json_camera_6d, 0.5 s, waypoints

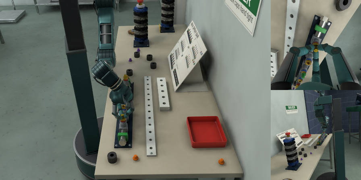R -58 112 1185, 3 82 58, -99 -6 15, 10, tips 0 -13 152, 12 7 152, -11 7 152. Base. Camera 895, -3 -81 -58
{"arm": {"position": [-0.058, 0.112, 1.185], "rotation": [-0.158, 0.574, -0.803, -0.987, -0.063, 0.148], "gripper": 0.010, "thumb": [0.000, -0.013, 0.152], "index": [0.012, 0.007, 0.152], "middle": [-0.011, 0.007, 0.152]}, "base": [0.000, 0.000, 0.000]}

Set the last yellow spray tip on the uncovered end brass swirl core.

{"arm": {"position": [-0.058, 0.110, 1.183], "rotation": [-0.184, 0.573, -0.799, -0.982, -0.079, 0.169], "gripper": 0.021, "thumb": [0.000, -0.020, 0.153], "index": [0.018, 0.010, 0.152], "middle": [-0.017, 0.009, 0.152]}, "base": [0.000, 0.000, 0.000]}
